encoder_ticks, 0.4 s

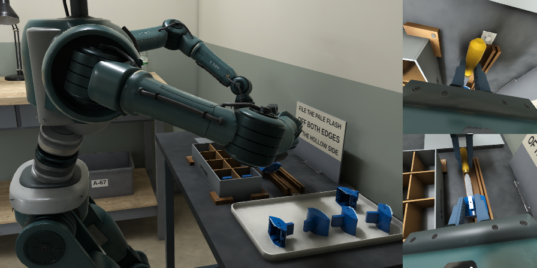R joints 71 38 -90 91 -73 35 -59, 510 -16 65, 15 76 -63, 98 -2 22, 21. L joints 101 30 -129 85 -56 41 123, 519 117 33, 5 -37 -93, 100 -2 6, 18. Torso joints 386. Base. Camera 42 -955 451, 27 92 -30, 96 -28 1
2857,2477,1027,3086,1215,2451,1380,21,3198,2392,575,3020,1409,2514,3445,18,386,0,0,2048

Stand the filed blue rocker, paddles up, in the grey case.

3094,2288,827,3075,958,2698,1844,21,3193,2389,572,3016,1407,2512,3445,0,386,0,0,2048
